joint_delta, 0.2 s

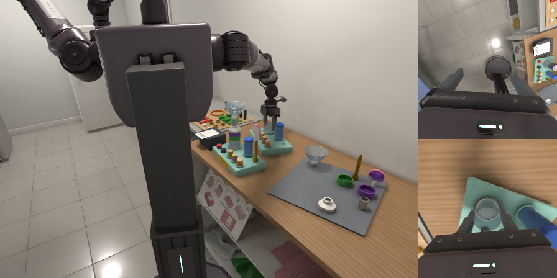R joints 68 38 -98 17 -67 14 140, 537 -531 76, 0 0 -100, -92 -40 0, 57. L joints -29 146 44 94 -84 46 133, 483 252 507, 0 0 -100, 0 -100 0, 110. Torso joints 897. Base. Camera -729 -56 662, 89 -9 -44, -12 -99 -5

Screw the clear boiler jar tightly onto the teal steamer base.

R498489490482502512652496 L500501500500500500500500 B500500500
